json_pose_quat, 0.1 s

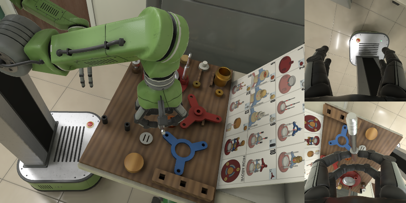R 496 -305 1039, 8 -2 -100, -99 -6 -8, 9, tips 18 -14 130, 18 11 131, -18 5 130, -18 -6 130. L 206 160 697, 0 0 -100, 0 -100 0, 126, tips 18 74 147, 18 -74 147, -18 -74 147, -18 74 147. Base. Camera 443 -596 1526, 6 58 -81, 100 -2 6
{"right": {"position": [0.496, -0.305, 1.039], "rotation": [0.019, -0.728, 0.685, -0.038], "gripper": 0.009, "thumb": [0.018, -0.014, 0.130], "index": [0.018, 0.011, 0.131], "middle": [-0.018, 0.005, 0.130], "ring": [-0.018, -0.006, 0.130]}, "left": {"position": [0.206, 0.160, 0.697], "rotation": [0.001, -1.000, 0.000, 0.000], "gripper": 0.126, "thumb": [0.018, 0.074, 0.147], "index": [0.018, -0.074, 0.147], "middle": [-0.018, -0.074, 0.147], "ring": [-0.018, 0.074, 0.147]}, "base": [0.000, 0.000, 0.000]}

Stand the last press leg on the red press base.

{"right": {"position": [0.499, -0.301, 1.038], "rotation": [0.014, -0.731, 0.681, -0.042], "gripper": 0.000, "thumb": [0.018, -0.005, 0.125], "index": [0.018, -0.002, 0.123], "middle": [-0.018, -0.006, 0.122], "ring": [-0.018, 0.006, 0.122]}, "left": {"position": [0.208, 0.161, 0.696], "rotation": [0.000, -1.000, 0.000, 0.001]}}
